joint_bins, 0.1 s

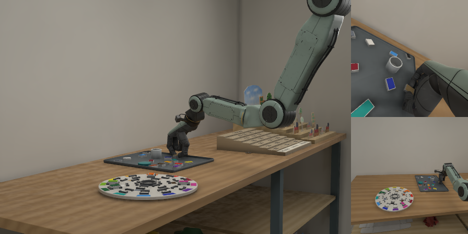R joints 7 21 79 -8 -64 14, 723 -91 3, 0 0 -100, 94 -34 0, 5, tips 22 38 129, 24 73 131, 8 53 89, -13 48 79. Torso joints 681. Base. Camera -444 1566 364, 58 -81 -10, -82 -58 0

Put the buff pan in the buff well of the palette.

128 128 128 128 128 128 0 128 128 128 128 127 128 128 128 127 128 128 127 128 128 128 128
